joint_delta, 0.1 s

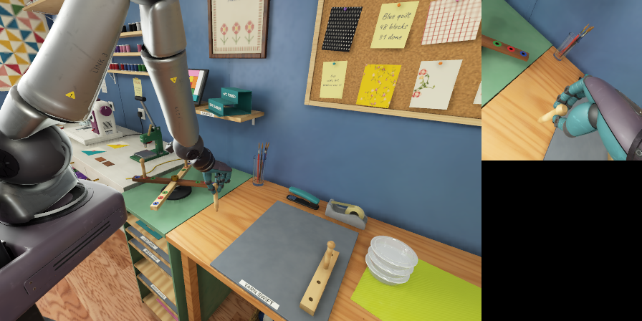R joints 72 40 36 131 2 -21 -36, 409 -204 940, 6 -2 -100, 96 -28 7, 6, tips 15 36 124, 24 59 125, 6 54 125, -10 42 56, -22 42 51. Torso joints 769. Base. Camera -187 -437 1328, 89 22 -40, 25 -97 2

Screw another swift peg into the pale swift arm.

R374484495522566461500494t501509497i499494498m500497498r500500500l501499501 B500500500
